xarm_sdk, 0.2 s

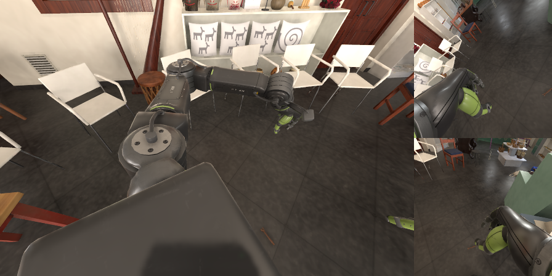R 464 -88 1071, 16 42 -89, 84 -53 -10, 18, tips 15 23 124, 15 71 126, 6 43 74, -10 40 66, -21 40 59. L 505 263 1016, 0 0 -100, -100 9 0, 25, tips 14 -19 124, 16 -74 125, 6 -44 74, -10 -40 66, -22 -39 60. Base. Head 62 50. Camera 58 66 1417, 30 57 -77, 88 -47 0
right.set_servo_cartesian([463.6, -88.0, 1071.2, -173.5, -26.1, 54.8])
right.set_gripper_position(163)
right.move_thumb(15.0, 23.4, 124.1)
right.move_index(15.4, 70.6, 125.6)
right.move_middle(6.4, 43.1, 73.7)
right.move_ring(-9.8, 40.0, 66.0)
right.move_little(-21.3, 39.5, 59.3)
left.set_servo_cartesian([504.5, 262.9, 1015.5, -179.8, 0.2, -95.0])
left.set_gripper_position(220)
left.move_thumb(14.4, -19.1, 123.8)
left.move_index(15.5, -74.3, 125.5)
left.move_middle(6.3, -43.6, 74.0)
left.move_ring(-9.8, -40.0, 65.9)
left.move_little(-21.7, -39.1, 59.6)
base.move(0.0, 0.0, 0.0)
head.move(62.0, 50.0)

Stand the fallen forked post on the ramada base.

right.set_servo_cartesian([463.9, -87.0, 1071.3, -173.5, -26.0, 54.8])
right.set_gripper_position(162)
right.move_thumb(14.9, 23.5, 124.1)
right.move_index(15.4, 71.1, 125.0)
right.move_middle(6.4, 43.6, 74.2)
right.move_ring(-9.8, 40.1, 66.2)
right.move_little(-21.0, 39.5, 59.3)
left.set_servo_cartesian([504.9, 263.9, 1015.2, -179.8, 0.1, -95.0])
left.set_gripper_position(223)
left.move_thumb(14.5, -19.1, 123.8)
left.move_index(15.6, -74.6, 125.5)
left.move_middle(6.3, -43.2, 73.9)
left.move_ring(-9.9, -39.9, 65.9)
left.move_little(-21.3, -39.2, 59.3)
base.move(49.3, 22.6, 5.6)
head.move(61.9, 50.0)
